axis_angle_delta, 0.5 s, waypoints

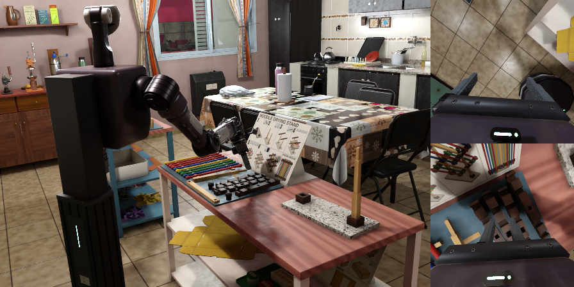R 628 -269 86, 1 -34 -94, -81 -56 19, 32. L 386 463 65, 13 9 -99, 1 -100 -9, 110. Base. Camera -1013 -1063 725, 83 49 -27, 49 -87 -5

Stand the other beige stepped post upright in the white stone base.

right position: 0.7 16.0 -1.4; rotation: 0.77 0.14 0.62 25.1
left position: 0.0 0.0 0.0
base: 0.0 0.0 0.0
